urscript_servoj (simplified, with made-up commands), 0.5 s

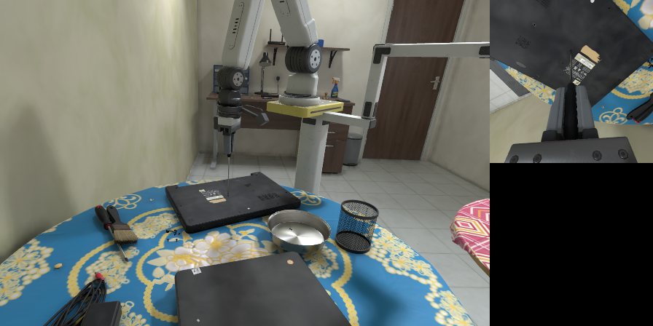R joints 3 29 134 0 16 63, 415 -15 172, 0 0 -100, 91 40 0, 11. Camera 924 524 401, -69 -64 -34, -69 72 4
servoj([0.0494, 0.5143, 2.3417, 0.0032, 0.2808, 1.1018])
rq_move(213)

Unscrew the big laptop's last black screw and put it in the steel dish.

servoj([0.0451, 0.5238, 2.3338, 0.0038, 0.2850, 0.1088])
rq_move(255)
